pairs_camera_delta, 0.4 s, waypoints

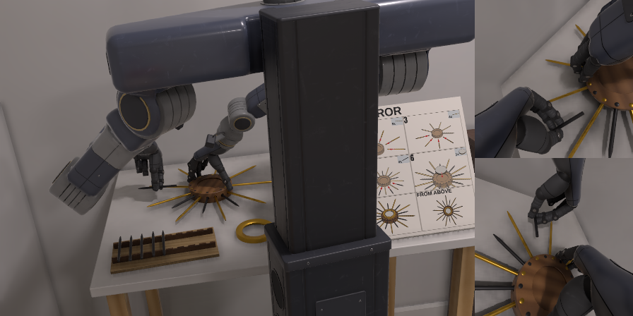R -76 69 1473, 8 91 40, -83 -15 53, 96, tips 14 -18 121, 22 112 122, 4 111 123, -13 105 122, -28 102 103. L -218 74 1450, 9 99 14, 0 14 -99, 1, tips 15 -38 124, 24 -54 126, 6 -54 125, -10 -43 56, -22 -42 51. Base. Camera 1479, -9 -91 -40

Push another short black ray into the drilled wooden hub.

R: position x=+1 y=+1 z=+1 rotation rx=+0.0 ry=+0.1 rz=-0.1 thumb thumb_x=-1 thumb_y=+21 thumb_z=+5 index index_x=+0 index_y=-10 index_z=+3 middle middle_x=+0 middle_y=-4 middle_z=+1 ring ring_x=+0 ring_y=-4 ring_z=+1 little little_x=+0 little_y=+1 little_z=-1 | L: position x=+17 y=+9 z=+18 rotation rx=-0.7 ry=-3.1 rz=-1.2 grip=-1 thumb thumb_x=+1 thumb_y=-13 thumb_z=-5 index index_x=-2 index_y=+7 index_z=-3 middle middle_x=+0 middle_y=+5 middle_z=-3 ring ring_x=+0 ring_y=+1 ring_z=+0 little little_x=+1 little_y=+0 little_z=+0 | base forward=+0 left=+0 turn_left=+0.0
